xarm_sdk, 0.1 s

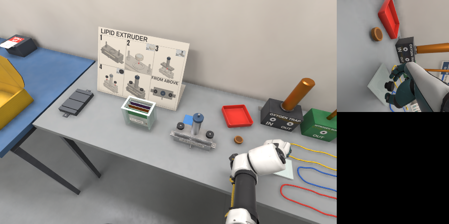R 307 -801 33, -27 -55 -79, 90 -44 0, 39, tips 15 20 124, 24 74 125, 7 74 125, -10 40 66, -21 39 60. Base. Camera 106 -359 637, 62 -10 -78, -13 -99 2
arm.set_servo_cartesian([307.3, -801.2, 33.2, -179.7, 37.9, 64.0])
arm.set_gripper_position(347)
arm.move_thumb(14.8, 19.6, 124.1)
arm.move_index(24.1, 74.0, 125.1)
arm.move_middle(6.8, 73.6, 125.1)
arm.move_ring(-9.7, 40.5, 65.7)
arm.move_little(-21.2, 38.9, 59.6)
base.move(0.0, 0.0, 0.0)

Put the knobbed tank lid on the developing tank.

arm.set_servo_cartesian([307.3, -801.3, 33.3, -179.7, 37.9, 64.0])
arm.set_gripper_position(215)
arm.move_thumb(14.8, 31.6, 124.1)
arm.move_index(24.1, 63.0, 125.1)
arm.move_middle(6.8, 61.6, 125.0)
arm.move_ring(-9.8, 40.5, 65.4)
arm.move_little(-20.9, 38.8, 59.7)
base.move(0.0, 0.2, 0.0)
